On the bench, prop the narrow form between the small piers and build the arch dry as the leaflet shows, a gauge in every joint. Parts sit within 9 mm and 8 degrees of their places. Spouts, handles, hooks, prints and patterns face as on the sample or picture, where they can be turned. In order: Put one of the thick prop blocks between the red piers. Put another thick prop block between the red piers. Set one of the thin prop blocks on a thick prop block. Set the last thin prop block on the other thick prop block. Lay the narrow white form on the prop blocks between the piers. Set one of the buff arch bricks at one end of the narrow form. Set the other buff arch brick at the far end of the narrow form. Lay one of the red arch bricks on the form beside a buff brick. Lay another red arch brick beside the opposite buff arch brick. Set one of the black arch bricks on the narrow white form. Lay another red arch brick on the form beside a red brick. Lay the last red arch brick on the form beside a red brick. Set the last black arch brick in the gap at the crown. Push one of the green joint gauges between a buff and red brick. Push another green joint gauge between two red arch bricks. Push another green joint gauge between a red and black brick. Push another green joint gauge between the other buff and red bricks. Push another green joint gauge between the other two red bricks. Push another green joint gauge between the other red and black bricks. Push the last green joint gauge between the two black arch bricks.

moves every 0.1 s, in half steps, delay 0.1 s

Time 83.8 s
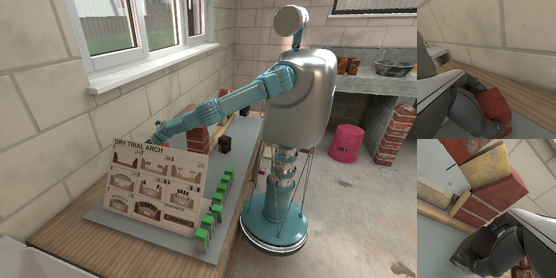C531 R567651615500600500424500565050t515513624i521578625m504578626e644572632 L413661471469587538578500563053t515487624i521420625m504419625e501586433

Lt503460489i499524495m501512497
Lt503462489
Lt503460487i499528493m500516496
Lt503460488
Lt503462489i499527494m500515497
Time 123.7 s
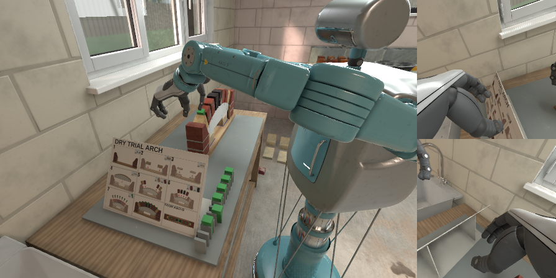C531 R487582438499593464400501505039t515520625i521574625m504574625e550551515 L475568393505592539599501485050t515485624i521421625m504421625e545533316

R551532420514470502500e470490467
R548538423514468502500e469494461
R538538425514466502500
R530540426515466504500
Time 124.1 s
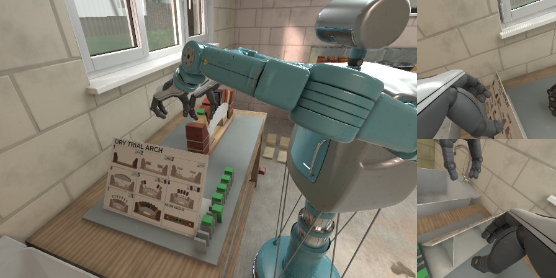C531 R498588422505596474401500483039t515520625i521574625m504574625e543550506 L475568393505592539599501485050t515485624i521421625m504421625e545533316

R522538427513468506500
R516538426513468506500
R510538427513466506500
R504536426513466506500e471504436
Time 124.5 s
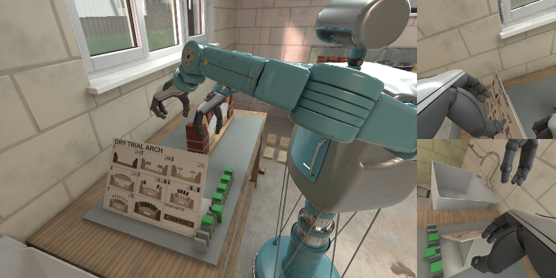C531 R502597406506599486409500459039t515520625i521574625m504574625e535552494 L475568393505592539599501485050t515485624i521421625m504421625e545533316

R498534427513468508500e475500433
R492534428512468510500
R488536429510468510500
R486540431510468510500
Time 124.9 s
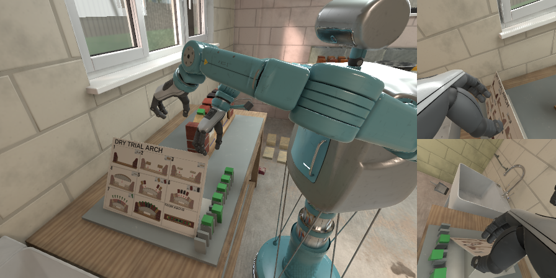C531 R501605391502600497421500438039t515520625i521574625m504574625e530554479 L475568393505592539599501485050t515485624i521421625m504421625e545533316

R487548435510468510500
R490558439510468512500
R493570446508468513500
R494580454506468513500e498538452
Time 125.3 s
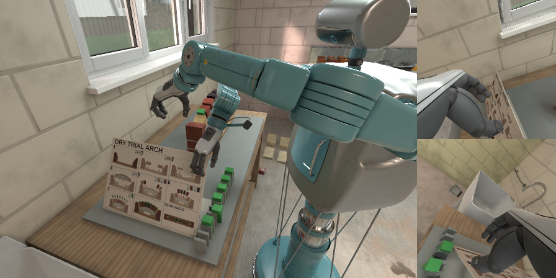C531 R498616377494600505439500421039t515520625i521574625m504574625e528561465 L475568393505592539599501485050t515485624i521421625m504421625e545533316

R498590462506468513500e501542459
R501596467506470513500e504550465
R504596477504474511500e506554473
R504588487502478510500e507550481
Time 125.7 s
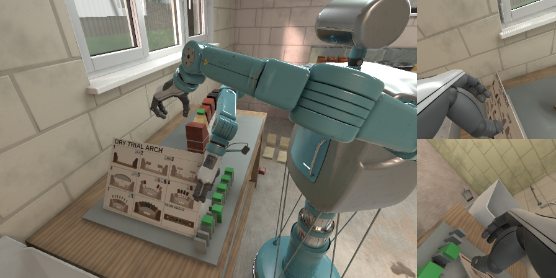C531 R498636370483598507458500409039t515520625i521574625m504574625e529571457 L475569393505592539599501485050t515485624i521421625m504421625e545533316

R505568493501486508500
R504546497501492504500
R502524500
R500506500
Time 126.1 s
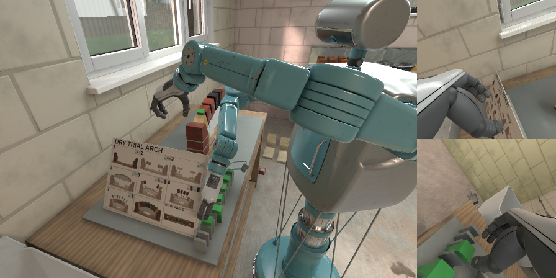C531 R498649368478597506467499405039t515520625i521574625m504574625e530577455 L475568393505592539599501485050t515485624i521421625m504421625e545533316

hold
hold
R500508500498500502500
R502520500497500505500
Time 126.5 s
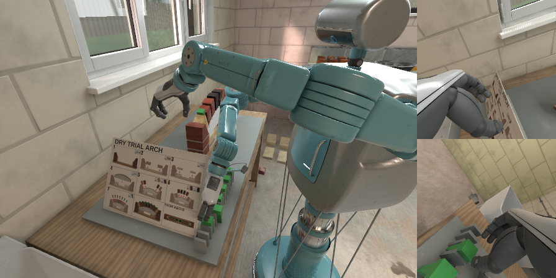C531 R498649368478597506468498405039t515520625i521574625m504574625e530578455 L475568393505592539599501485050t515485624i521421625m504421625e545533316

R504532501497500507500
R504538501497500507500t500504500i500498500m500497500
R502536500t500506500i500493500m500492500
R500528500498500502500t500506500i500491500m500495500
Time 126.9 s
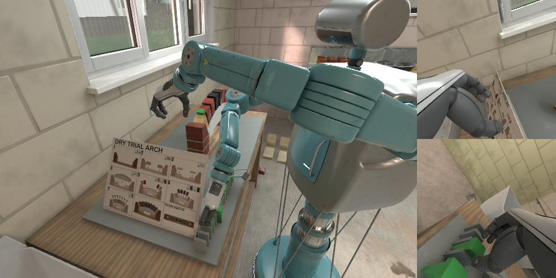C531 R499657368474597504468495406034t515523625i521572625m504571625e532584455 L475568393505592539599501485050t515485624i521421625m504421625e545533316

R502514500t500505500i500496500m500495500
Rt500500499i500496500m500496500
R500500500t501513497i500494499m500496499
Rt503525492i499485496m500493497
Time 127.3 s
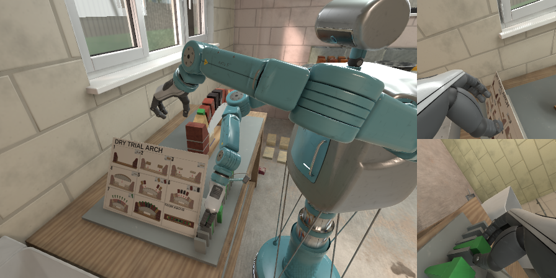C531 R499658368473596503468494406027t515525624i521567625m504567626e532586455 L475568393505592539599501485050t515485624i521421625m504421625e545533316

Rt503532488i499481493m500491496
R500498500t503529489i499482493
R498484500t503528490m501490496
R498466502t503526491i500483494m501490497
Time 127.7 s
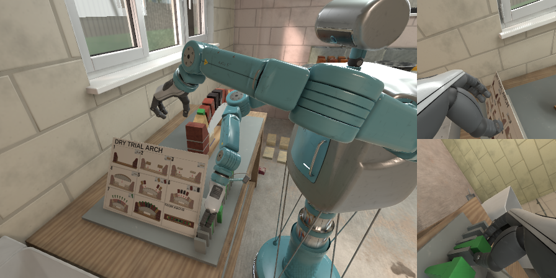C531 R499657368473596504468495405024t515528624i521566625m504567625e532585456 L475568393505592539599501485050t515485624i521421625m504421625e545533316

R498442502t502524492i500484495m501491497e488456510
R499422504t502523493i500485496
R499412506t502521493i499487496m500492497
R499414506t502520494m500493497
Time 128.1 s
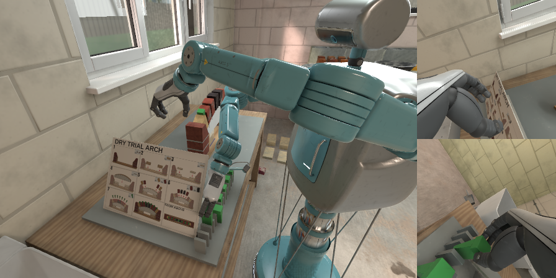C531 R499642369473596503468494406024t515527624i521566625m504567625e529575459 L475568393505592539599501485050t515485624i521421625m504421625e545533316

R499432504t501518495i499488497m500493498
R500454502
R498478500i500489497m500494498
Rt501518495
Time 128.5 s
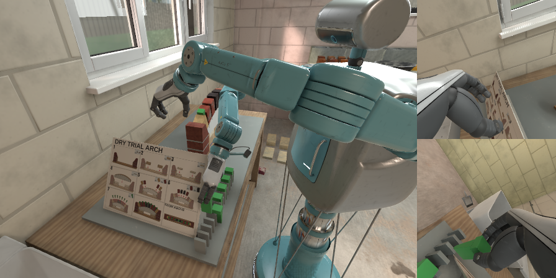C531 R498631370473596503468495406025t515527624i521566625m504567625e528568461 L475568393505592539599501485050t515485624i521421625m504421625e545533316

R500500500t501517495
hold
R500496500
R500480500e498480498
R500458500
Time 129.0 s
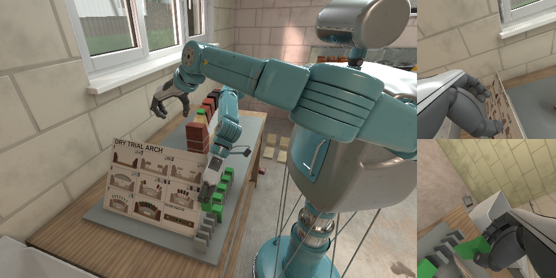C531 R498631370474596504468495405025t515527624i521566625m504567625e528566461 L475568393505592539599501485050t515485624i521421625m504421625e545533316

R500430500t502518495
R500406502
R508396513502500500500
R515396526504500499500e507434529
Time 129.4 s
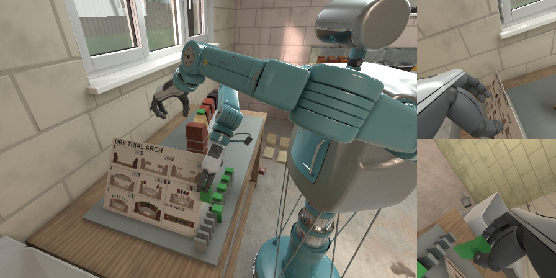C531 R498614370473596504468495405025t515527624i521566625m504567625e528556463 L475568393505592539599501485050t515485624i521421625m504421625e545533316

R522406547504500497500e511432543
R531418564504500497500
R537432577504500497500
R543444586506500497500
